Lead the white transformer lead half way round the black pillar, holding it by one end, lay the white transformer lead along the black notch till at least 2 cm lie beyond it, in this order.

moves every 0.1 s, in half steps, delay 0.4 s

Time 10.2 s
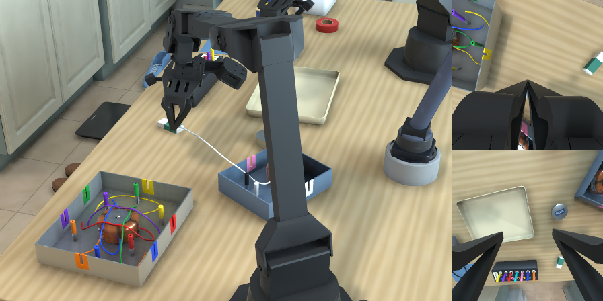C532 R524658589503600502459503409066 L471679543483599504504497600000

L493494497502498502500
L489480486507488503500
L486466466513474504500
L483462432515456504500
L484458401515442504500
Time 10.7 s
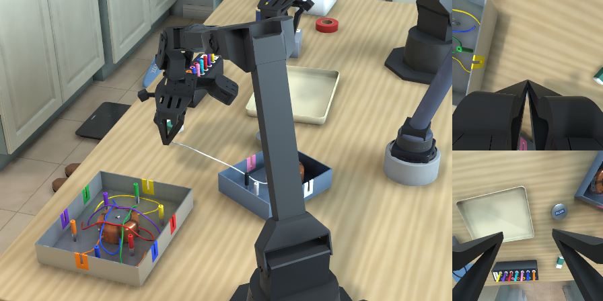C532 R524658589503600502459503409066 L469685543483599503504498600000

L492464378512432502500
L504470366512424500500
L522474365512416498500
L543476367510410496500
L565480378510408496500
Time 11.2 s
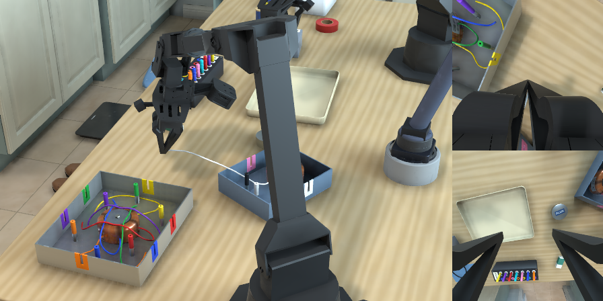C532 R524658589503600502459503409066 L468685535483599502485496599000

L585482389510408496500
L599484401508408497500
L613486412507408495500
L624486429507408495500
L631484448507408495500
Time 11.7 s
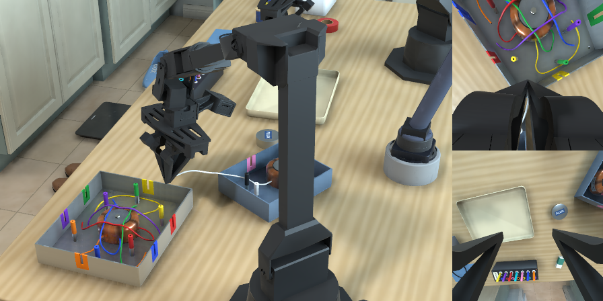C532 R524658589503600502459503409066 L472684512486599496439494579000

L634474478509408494500
L636464504509408494500
L636468526505408493500
L634474541501406494500
L626476562501408494500
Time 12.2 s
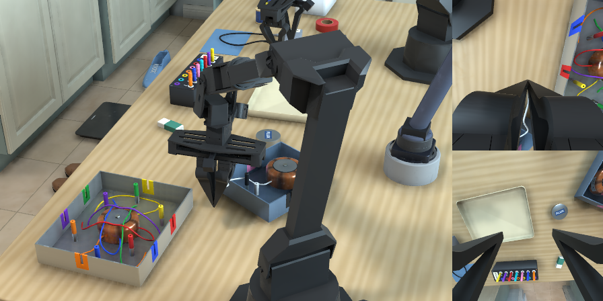C532 R524658589503600502459503409066 L494683493494600492402495518000

L616482578503408493500
L601488585505414493500
L585496585505422493500
L565518562503442495500
L546540535500466498500
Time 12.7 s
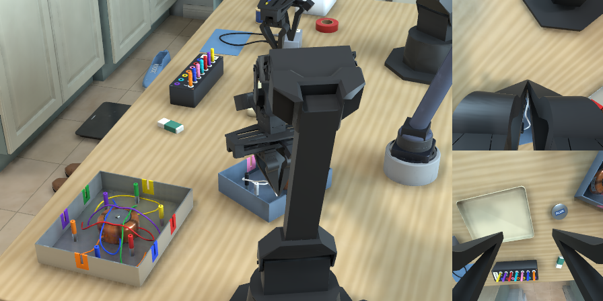C532 R524658589503600502459503409066 L519679497502600493412499453000

L531546513500488498500
L519538503500504500500
L510526496
hold
L504508497
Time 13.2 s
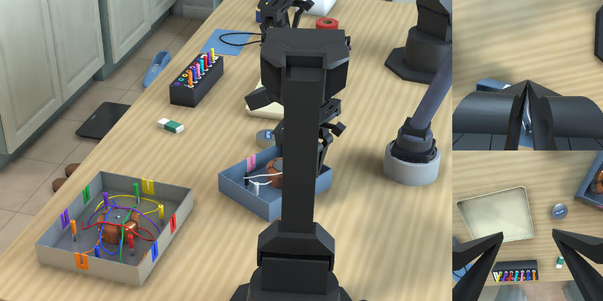C532 R524658589503600502459503409066 L534681510508600496445501417000

hold
hold
hold
L506510499502504500500
L510522498502508500500
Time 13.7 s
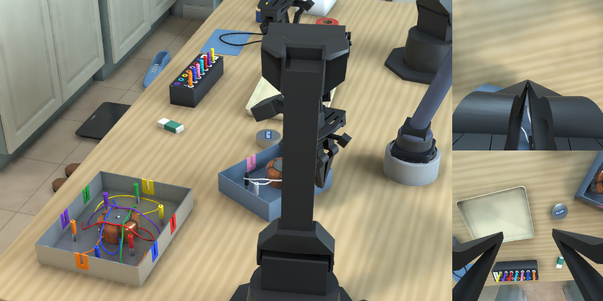C532 R524658589503600502459503409066 L536686510508600495444500417000

L510534496502510500500
L507538495502512500500
L498526490504510499500
L488512486508510499500
L483502481508510499500
